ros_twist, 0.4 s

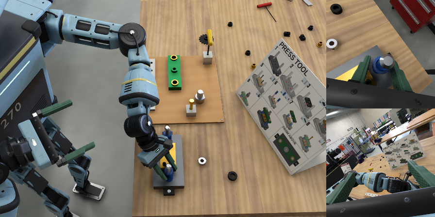R 410 -86 454, 55 83 -9, 77 -55 -33, 110. L 592 36 72, 58 -21 -79, -35 -94 0, 42. Base. Camera 771 -382 1102, -24 52 -82, 93 38 -3

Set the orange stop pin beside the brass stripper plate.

right_twist: {linear: {x: 0.000, y: 0.000, z: 0.000}, angular: {x: 0.00, y: 0.00, z: 0.00}}
right_gripper: {position: 0.110}
left_twist: {linear: {x: 0.000, y: 0.000, z: 0.022}, angular: {x: 0.00, y: 0.00, z: 0.00}}
left_gripper: {position: 0.042}
cmd_vel: {linear: {x: 0.000, y: 0.000}, angular: {z: 0.000}}
